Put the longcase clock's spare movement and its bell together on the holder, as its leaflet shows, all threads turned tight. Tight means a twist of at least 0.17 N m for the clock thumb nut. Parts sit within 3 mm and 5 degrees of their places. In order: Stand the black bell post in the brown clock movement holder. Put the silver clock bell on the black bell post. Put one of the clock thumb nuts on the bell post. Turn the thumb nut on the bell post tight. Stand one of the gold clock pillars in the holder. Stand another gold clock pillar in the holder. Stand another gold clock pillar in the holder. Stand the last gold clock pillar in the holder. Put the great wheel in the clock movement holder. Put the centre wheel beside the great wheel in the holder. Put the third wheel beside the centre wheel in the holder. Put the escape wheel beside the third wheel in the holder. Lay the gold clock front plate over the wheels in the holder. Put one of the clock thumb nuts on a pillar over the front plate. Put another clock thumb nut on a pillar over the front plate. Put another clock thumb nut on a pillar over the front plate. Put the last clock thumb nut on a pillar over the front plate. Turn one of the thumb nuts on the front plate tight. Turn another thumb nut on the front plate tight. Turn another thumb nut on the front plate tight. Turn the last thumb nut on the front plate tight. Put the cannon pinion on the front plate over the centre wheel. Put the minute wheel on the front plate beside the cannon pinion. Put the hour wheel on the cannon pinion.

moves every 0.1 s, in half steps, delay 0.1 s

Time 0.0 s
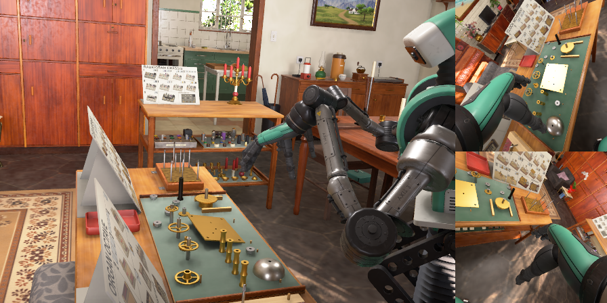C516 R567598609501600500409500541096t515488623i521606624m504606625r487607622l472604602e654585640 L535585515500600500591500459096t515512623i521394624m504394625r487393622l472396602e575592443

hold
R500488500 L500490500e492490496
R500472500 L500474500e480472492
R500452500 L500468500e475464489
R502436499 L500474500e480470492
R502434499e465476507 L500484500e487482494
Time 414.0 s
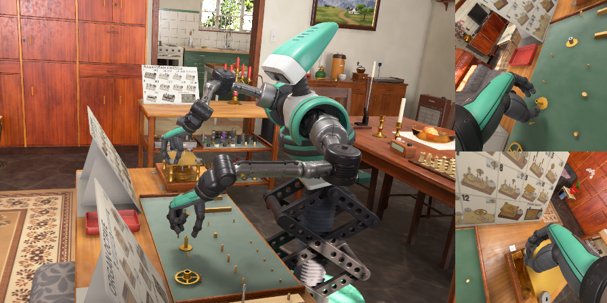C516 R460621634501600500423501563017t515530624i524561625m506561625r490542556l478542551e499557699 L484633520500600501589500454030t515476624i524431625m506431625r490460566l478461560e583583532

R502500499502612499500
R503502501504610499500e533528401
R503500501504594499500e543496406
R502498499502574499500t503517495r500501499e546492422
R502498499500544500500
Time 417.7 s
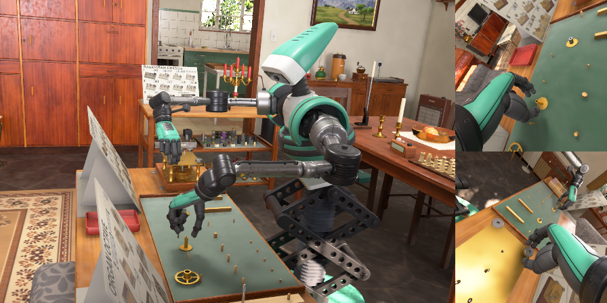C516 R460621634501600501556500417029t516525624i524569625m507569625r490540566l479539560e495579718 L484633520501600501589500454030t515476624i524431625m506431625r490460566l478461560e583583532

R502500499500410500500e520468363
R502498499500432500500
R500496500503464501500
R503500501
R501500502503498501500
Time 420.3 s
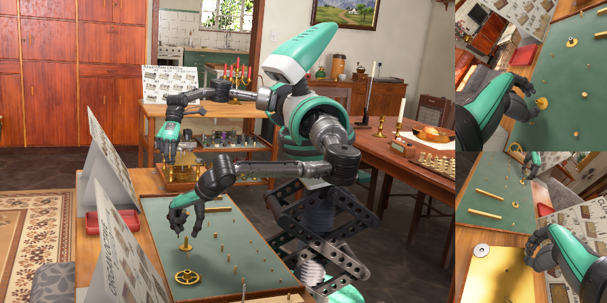C516 R460621633502600501469501405017t514530624i524562625m506562625r490540558l479540553e498564733 L484633520500600501589500454030t515476624i524431625m506431625r490460566l478461560e583583532

R502500499501590502500r500501499l500501499e502468487
R500500500501592502500
R500500500503600501500
R500500500503606501500i499490497r500501499l500501499
R500500500503610501500e494480411
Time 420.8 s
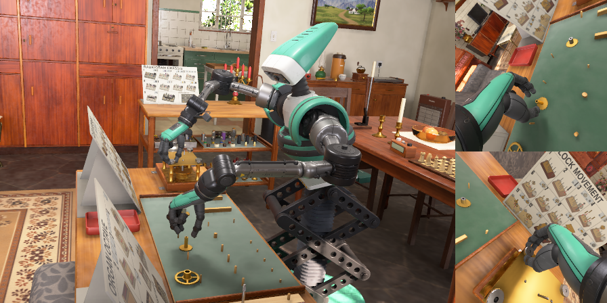C516 R460621634502600500412502452017t514531624i523563625m506562625r490541557l478541552e498559728 L484633520501600501589500454030t515476624i524431625m506431625r490460566l478461560e583583532

R500498500503612501500
R500498500504612501500e502496390
R500500500504612501500
R499498498503612501500
R500498500503612501500e512548401
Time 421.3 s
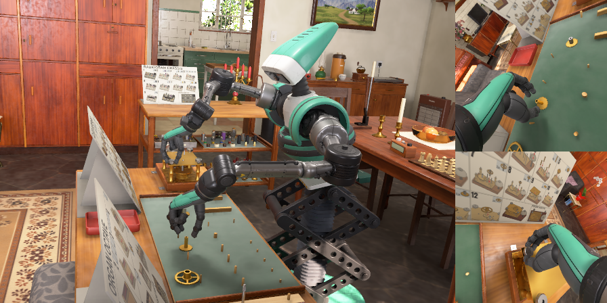C516 R460621634502600500411502546016t515531624i524562625m506562625r490542556l478542551e498557704 L484633520501600501589500454030t515476624i524431625m506431625r490460566l478461560e583583532

R500500500502612499500
R501502502504610499500e535522400
R501500502504594499500e545492407
R501498502503574501500e544492422
R500498500501544502500
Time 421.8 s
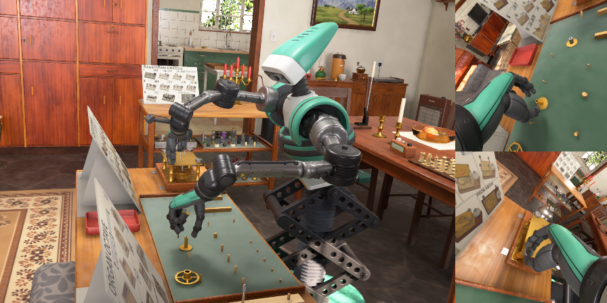C516 R460621633502600501487499599016t515530624i524562625m506561625r490542556l478542551e505564680 L484633520500600501589500454030t515476624i524431625m506431625r490460566l478461560e583583532

hold
hold
R501498502
hold
hold
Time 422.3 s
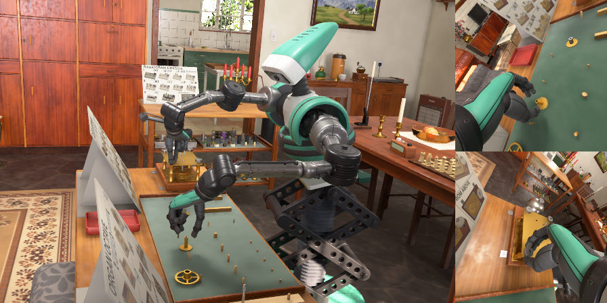C516 R460621633501600501506499600017t515530624i524562625m506562625r490543556l478542551e508564674 L484633520500600501589500454030t515476624i524431625m506431625r490460566l478461560e583583532

Rt503515496i498493498m500494498r500501500
Rt501506498i499497499m500498499
Rt500499500i500501500m500501500r500499500
R501500502500496500500t500499500r500499500
R501500502500476500500t500499500i500502500m500502500
R500498500500452500500t500499500i500502500m500502500e478478549
R501498502499422498500t500496500i500505500m500505500e463486573
R503500501499402498500m500505500r500498503l500499501e457504594
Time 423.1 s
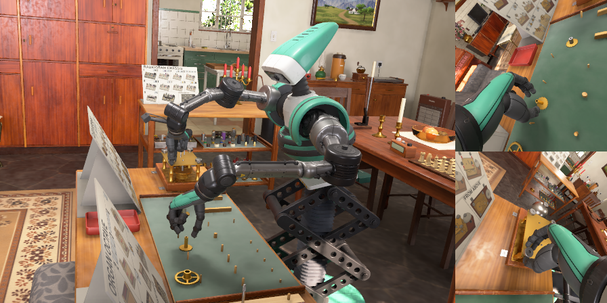C516 R460621634501600501489499599022t515527625i524564625m506564625r490542556l478542551e506562679 L484633520500600501589500454030t515476624i524431625m506431625r490460566l478461560e583583532

R500498500498392501500t500498500r500499506l501498505e462504601
R499498498498390501500i500502500r500499505l500498504
R502498499498390501500r500500503l501499506
R504498499499390498500r500500502
R503500501499390498500r500500502l501500504
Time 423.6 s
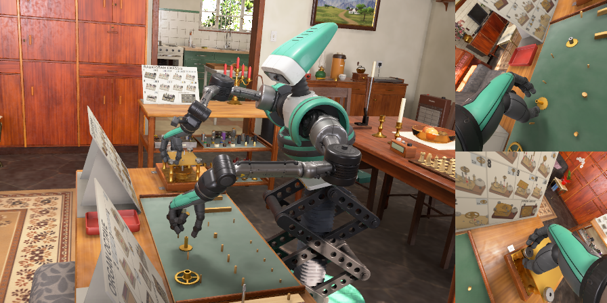C516 R460621633501600501409501541030t515524624i524569625m506569625r490540562l479539557e497560708 L484633520500600501589500454030t515476624i524431625m506431625r490460566l478461560e583583532

R501502502497390499500r500500502l500500502
R501502502497392499500r500500502e506512595
R500500500497392499500r500500502
R502500499497396499500
R501502502497402499500e507524548
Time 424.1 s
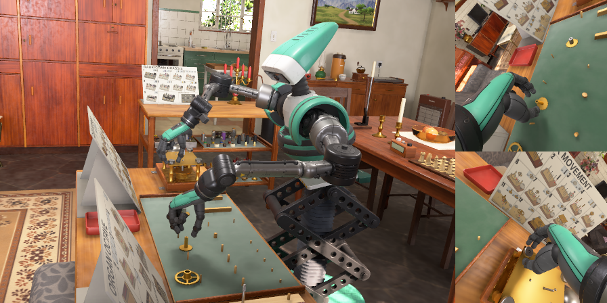C516 R460620633501600502411502455030t515524624i524569625m506569625r490540565l479539560e497562727 L484633520500600501589500454030t515476624i524431625m506431625r490460566l478461560e583583532

R498500501497406499500
R498500501497408499500
R499502498497408497500
R499502498499404496500
R499502498499400498500
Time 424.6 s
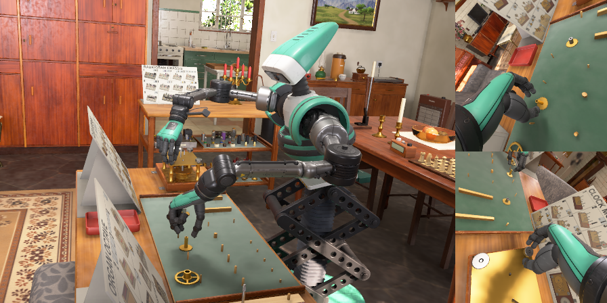C516 R460621634500600501475502403030t515524624i524569625m506569625r490540566l479539560e498571733 L484633520500600501589500454030t515476624i524431625m506431625r490460566l478461560e583583532

R502500499497394499500
R502500499499392498500
R502500499499390498500
R501500497500394500500
R504500499500410500500e518470363
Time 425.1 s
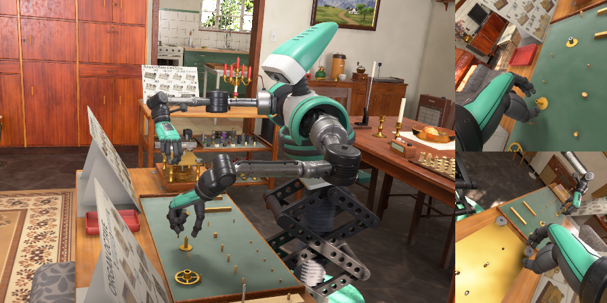C516 R460621634501600500563500423030t515524624i524569625m506569625r490540566l479540560e495578711 L484633520501600501589500454030t515476624i524431625m506431625r490460566l478461560e583583532

R502498499502432499500
R501496502503464501500
hold
R499498503503498501500
hold
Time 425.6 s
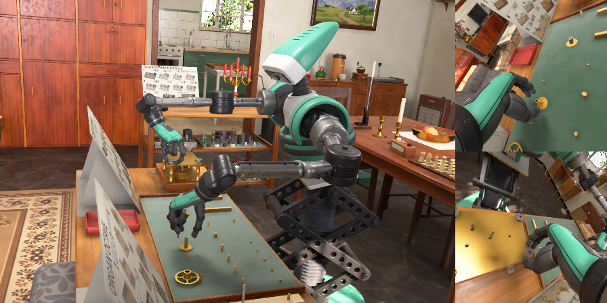C516 R460621633501600500593499463030t515524624i524569625m506569625r490540566l479540560e500574688 L484633520500600501589500454030t515476624i524431625m506431625r490460566l478461560e583583532

hold
Rt500504500i500497500m500497500
Rt500506500i500496500m500496500
R500500500500502500500i500496500m500496500
Rt501500500i500496500m500496500
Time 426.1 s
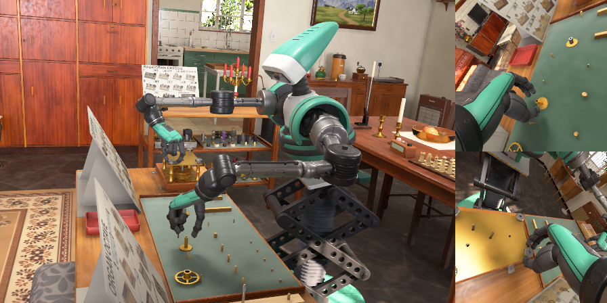C516 R460621633501600500593499463025t515527625i524567625m506566625r490540566l479540560e501574687 L484633520500600501589500454030t515476624i524431625m506431625r490460566l478461560e583583532

R502500499500502500500i500496500m500496500
R502500499500506500500i500496500m500495500
R501500502500524500500i499495500m500495500
R499500503500546500500t500502500i499500500m500499500e473506591
R499502503500574500500t500510498i499498499m500498499r500500499l500500499
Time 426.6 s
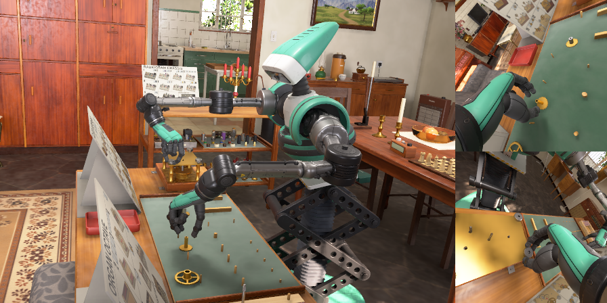C516 R460621633501600501590499456020t515526625i524562626m506561626r490540566l479540560e499575692 L484633520500600501589500454030t515476624i524431625m506431625r490460566l478461560e583583532

R499502503500594500500t501515496i499494498m500495497r500500497l500500497
R499498503500606500500t502517495i499491497m499492496e498498633
R501498502498610501500m499491496r500500497l501500497
R501498502498608501500t502516495i498490497m499490496r500500497
R501498502498604501500l501501498e515456573
